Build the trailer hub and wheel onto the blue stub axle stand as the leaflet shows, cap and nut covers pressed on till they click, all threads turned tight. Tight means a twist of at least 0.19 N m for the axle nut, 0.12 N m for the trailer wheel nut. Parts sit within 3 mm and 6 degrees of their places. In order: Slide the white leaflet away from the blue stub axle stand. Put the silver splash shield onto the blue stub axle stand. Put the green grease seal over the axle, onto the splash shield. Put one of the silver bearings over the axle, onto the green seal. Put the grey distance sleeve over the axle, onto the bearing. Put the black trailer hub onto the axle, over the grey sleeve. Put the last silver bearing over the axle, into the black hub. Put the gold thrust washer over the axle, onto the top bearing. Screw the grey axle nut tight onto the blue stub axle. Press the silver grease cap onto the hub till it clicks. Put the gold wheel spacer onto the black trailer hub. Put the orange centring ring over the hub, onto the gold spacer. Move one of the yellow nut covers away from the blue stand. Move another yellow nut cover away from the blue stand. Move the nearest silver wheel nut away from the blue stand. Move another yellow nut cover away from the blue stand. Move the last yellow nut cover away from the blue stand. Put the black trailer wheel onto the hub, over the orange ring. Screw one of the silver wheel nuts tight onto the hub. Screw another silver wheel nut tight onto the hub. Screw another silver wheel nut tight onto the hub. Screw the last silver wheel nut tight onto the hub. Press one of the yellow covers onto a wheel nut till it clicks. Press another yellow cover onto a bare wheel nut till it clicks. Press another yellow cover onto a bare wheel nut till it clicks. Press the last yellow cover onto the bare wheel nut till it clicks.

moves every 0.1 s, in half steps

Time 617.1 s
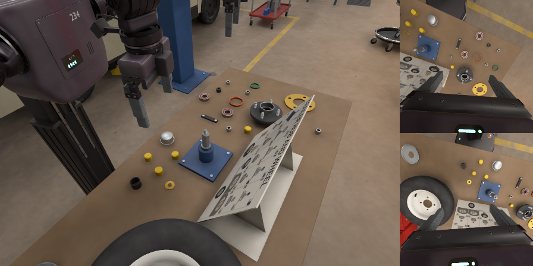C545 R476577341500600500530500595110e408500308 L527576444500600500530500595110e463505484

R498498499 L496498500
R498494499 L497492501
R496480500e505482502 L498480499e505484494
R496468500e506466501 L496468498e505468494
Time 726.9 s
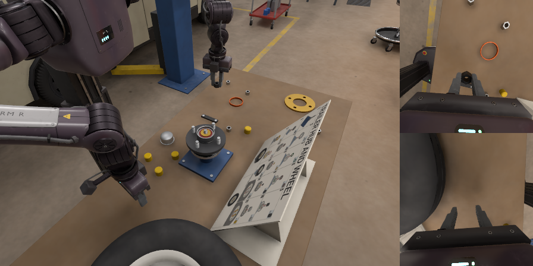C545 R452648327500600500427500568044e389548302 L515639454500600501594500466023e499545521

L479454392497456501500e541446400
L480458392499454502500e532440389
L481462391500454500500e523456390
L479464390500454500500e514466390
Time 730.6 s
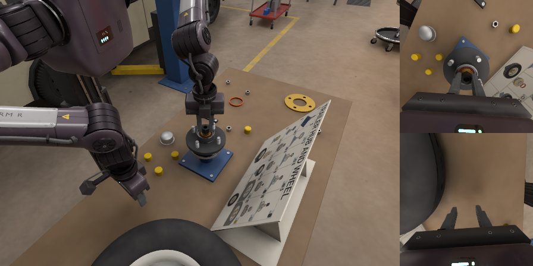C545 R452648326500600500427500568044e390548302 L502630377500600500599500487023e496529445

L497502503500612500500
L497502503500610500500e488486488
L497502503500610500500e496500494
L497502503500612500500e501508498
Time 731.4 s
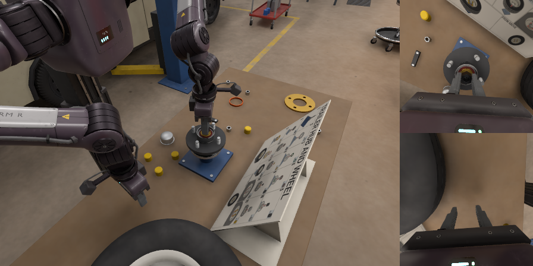C545 R452648326500600500427500568044e390548302 L502630377500600500477500403023e493525444

L496502505500612500500e502508496
L496502505500612500500e500508496
L496502505500612500500e498504495
L496502505500610500500e495502491
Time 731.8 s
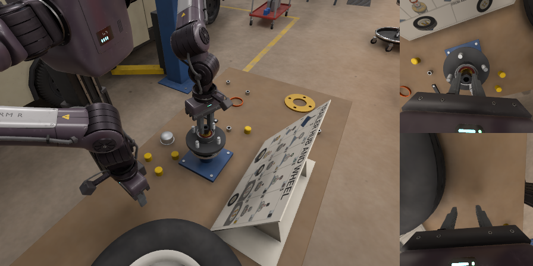C545 R452648326500600500427500568044e390548302 L502631377500600500417500444023e494525444

L496502505500610500500e497504492
L496502505500612500500e502510496
L498502505500612500500e502510496
L498502505500612500500e497504492
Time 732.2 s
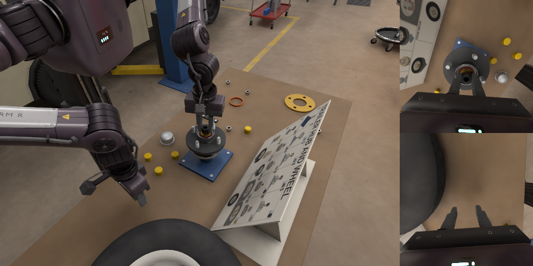C545 R452648326500600500427500568044e390548302 L502631377500600500406500534023e494525444

L498502505500610500500e497504492
L498502505500610500500e499508493
L498502505500610500500e500508496
L498502505500610500500
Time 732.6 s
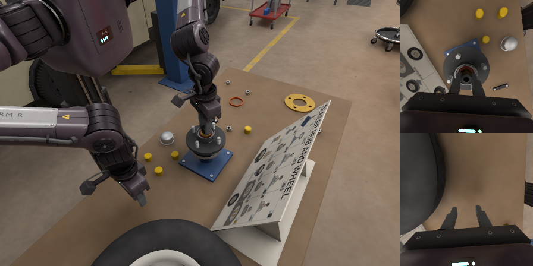C545 R452648326500600500427500568044e390548302 L502631377500600500462500592023e494525444

L498502505500604500511
L498502504501566498500
hold
L498500504
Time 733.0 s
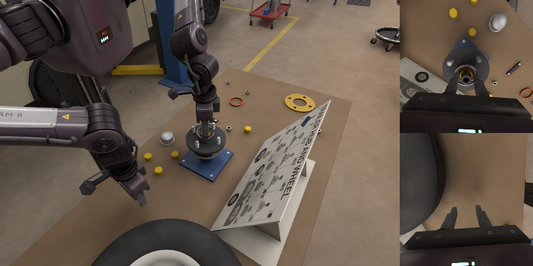C545 R452648326500600500427500568044e390548302 L502631377500600500500500600034e491521442

L498498504500492500500
L499498502500452500500
L499498502500408500500
L498498504500388500500
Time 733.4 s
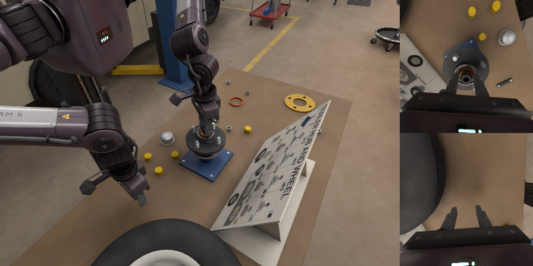C545 R452648326500600500427500568044e390548302 L502631377500600501465499594034e493524443

L498498504498386499500
L499500502498386499500
L498500504500386500500
L497498503500386500500
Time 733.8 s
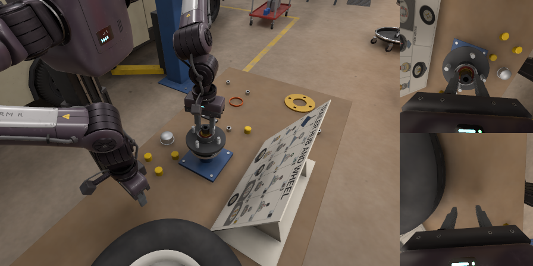C545 R452648326500600500427500568044e390548302 L502631377500600500403500523034e497532446

L499498502500384500500
L498500504500384500500e504522500
L498500504500386500500e501510498
L498498504501386498500e498506495
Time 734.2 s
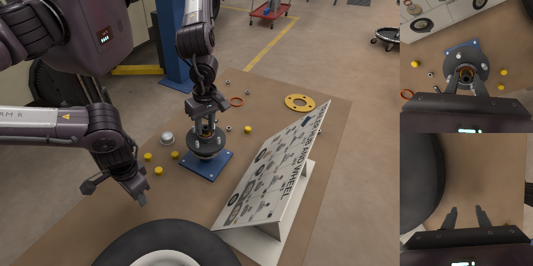C545 R452648326500600500427500568044e390548302 L502631377499600500420500440034e499537447

L499498502501386498500e496500494
L499498502498386499500e498504495
L498498504498386499500e499502497
L498498504500386500500e496498494
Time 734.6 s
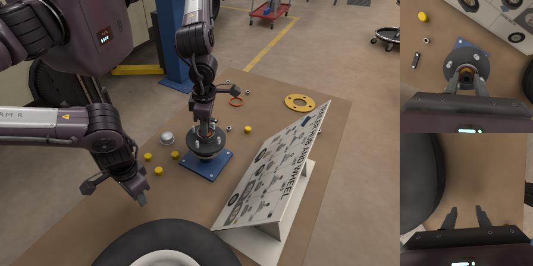C545 R452648326500600500427500568044e390548302 L502631377500600500494500400034e499537447

L498498504500384500500e498504495
L499498502500384500500e498506495
L498500504500386500500e496500494
L498500504500386500500e496498494
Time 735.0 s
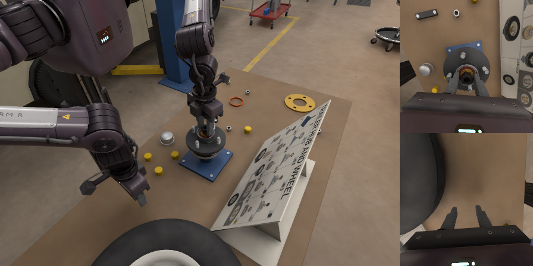C545 R452648326500600500427500568044e390548302 L502631377500600500573500431034e499537447

L498498504500386500500e498504495
L498498504500386500500e498504495
L499498502500384500500e498506495
L497498501500384500500e498506495
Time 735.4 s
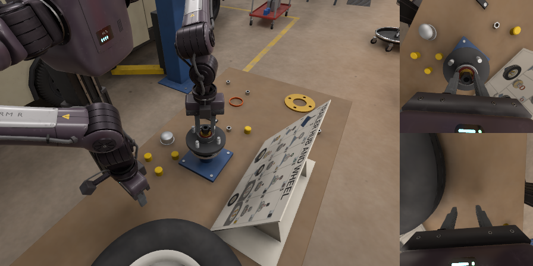C545 R452648326500600500427500568044e390547302 L502631377500600500599500512034e499537447

L497500503500394500478e494494493
L498500504500434500500
hold
hold
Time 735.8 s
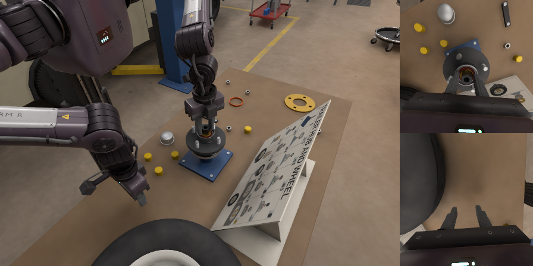C545 R452648326500600500427500568044e389548302 L502631377500600500587500550026e499537447

L498498504
hold
L497498503500508500500
L497498503500548500500
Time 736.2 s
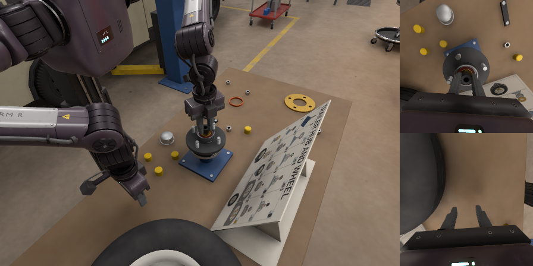C545 R452648326500600500427500568044e390548302 L502631377500600500590500543023e499536447

L497498503498592499500e489472491
L497498503500610500500
L497498503500614500500
L497498503500616500500e482466487
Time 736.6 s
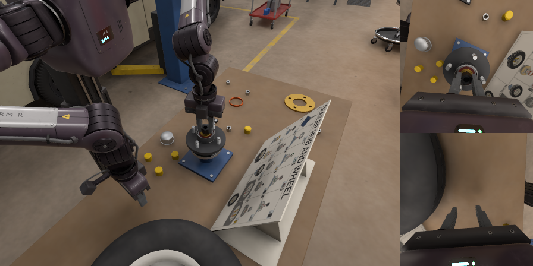C545 R452648326500600500427500568044e390548302 L502631377500600500593500463023e496530445

L497498503500614500500
L497498503500614500500e487482490
L497498503500616500500e496500494
L497498503500616500500e501506498
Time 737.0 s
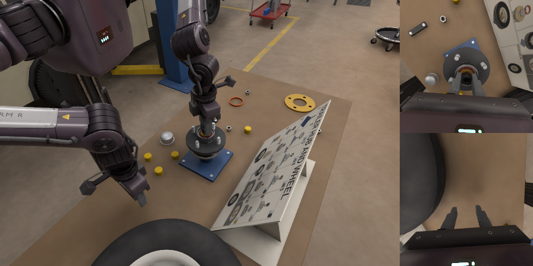C545 R452648326500600500427500568044e390548302 L502631377500600500531500405023e494525444

L497498503500614500500e499504497
L496498505500614500500e496500494
L496498505500614500500e496500494
L496498505500616500500e498504495
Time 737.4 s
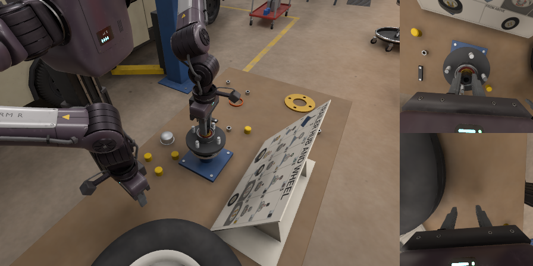C545 R452648326500600500427500568044e389548302 L502631377500600500447500415023e494525444

L496498505500616500500e500506496
L496498505500614500500e500506496
L496498505500614500500e498504495
L496498505500614500500e498504495
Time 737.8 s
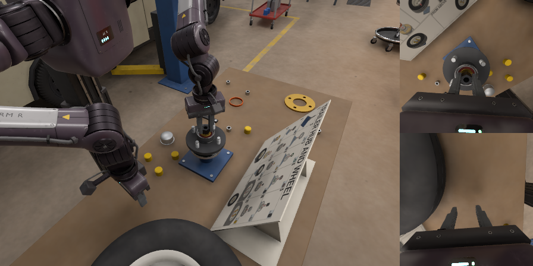C545 R452648326500600500427500568044e389548302 L502631377500600500401500486023e494525444

L498498505500616500500e497504492
L498498505500616500500e497504492
L498498505500614500500e498504495
L498498505500614500500e498504495
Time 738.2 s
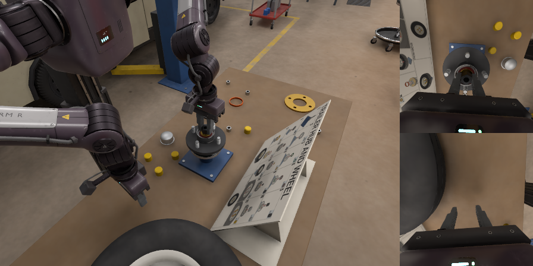C545 R452648326500600500427500568044e390548302 L502631377500600500425500567023e494525444

L498498505500614500500e492496490
L498498505500614500500
L498498504500606500511
L498498504501566498500
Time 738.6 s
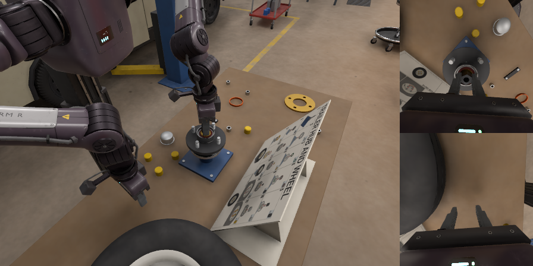C545 R452648326500600500427500568044e390548302 L502631377500600500496500600023e491521442

L498498504501524498500
L498498504500504500500
hold
hold
hold
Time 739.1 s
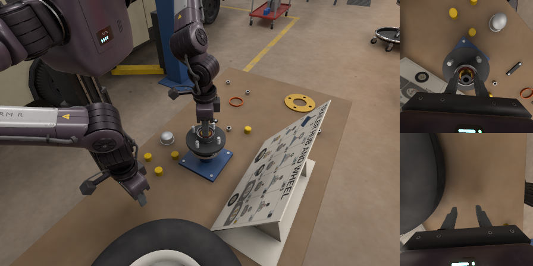C545 R452648326500600500427500568044e390548302 L502631377500600500500500600034e490520441

hold
L498498504500452500500
L498498504500402500500
L500498504500386500500
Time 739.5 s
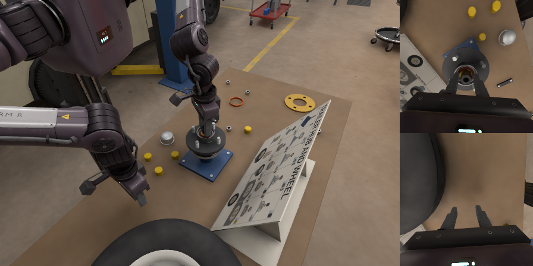C545 R452648326500600500427500568044e390548302 L502631377500600500455500589034e492523443

L498498504500386500500
L499498502500386500500
L499498502500386500500
L498500504501386498500
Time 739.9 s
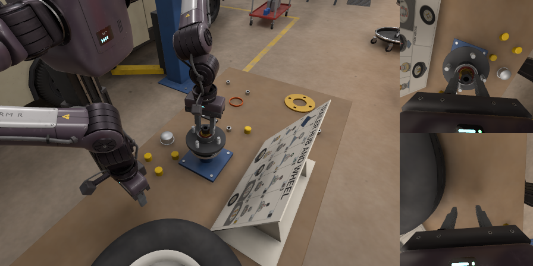C545 R452648326500600500427500568044e390548302 L502631377499600500403499523034e496531445

L498500504501386498500
L498498504498384499500
L498498504498384499500e505520502
L498500504500386500500e498506495
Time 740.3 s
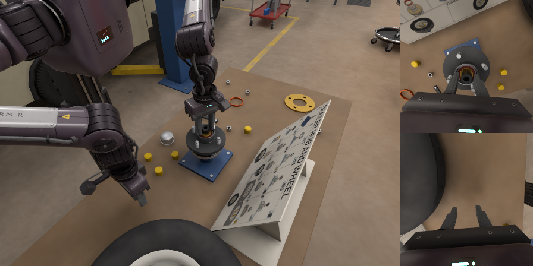C545 R452648326500600500427500568044e390548302 L502631377500600500420500440034e499537447

L497498501500386500500e497506492
L497498501500386500500e498504495
L498498504500386500500e498504495
L498498504500386500500e496500494
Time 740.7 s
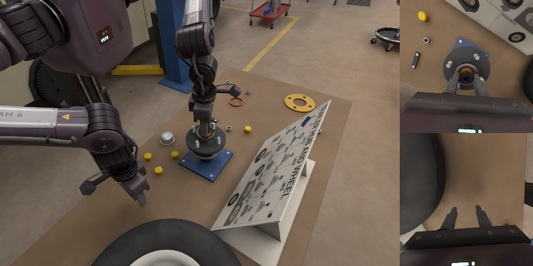C545 R452648326500600500427500568044e390548302 L502631377500600500494500400034e499537447

L498498504500384500500e496498494
L498498504500384500500e496498494
L499498502500386500500e498504495
L499498502500386500500e498504495
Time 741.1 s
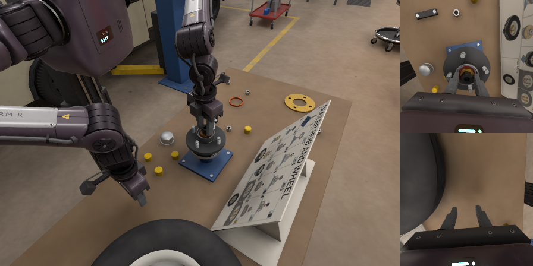C545 R452648326500600500427500568044e390548302 L502631377500600500573500431034e499537447

L498498504500384500500e496498494
L498498504500386500500e498506495
L498498504500386500500e498504495
L498498504500384500500e496498494
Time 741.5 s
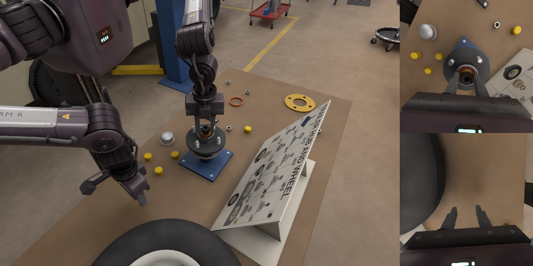C545 R452648326500600500427500568044e390548302 L502631377500600500599500512034e499537447

L498498504500392500478e496500494
L499498502500434500500
L499498502500478500500
hold
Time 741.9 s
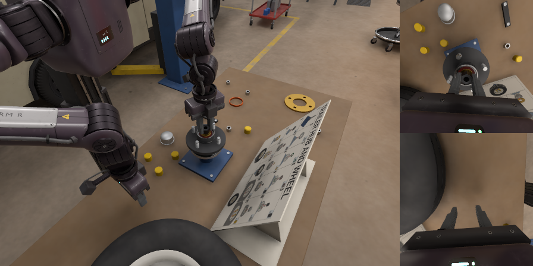C545 R452648326500600500427500568044e389548302 L502631377500600500587500550024e499537447

hold
hold
L498500504500508500500
L497500503500548500500
L497500503500592500500
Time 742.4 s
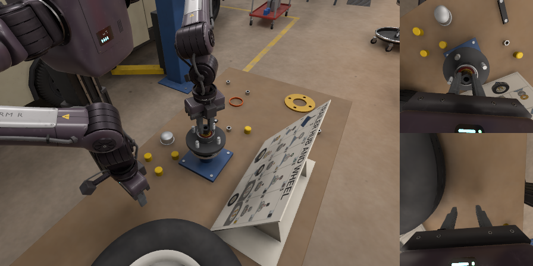C545 R452648326500600500427500568044e390548302 L502631377500600500593500536023e498536447

L497500503500612500500e486468487
L497500503500614500500
L497500503500614500500
L497500503500614500500e482470487
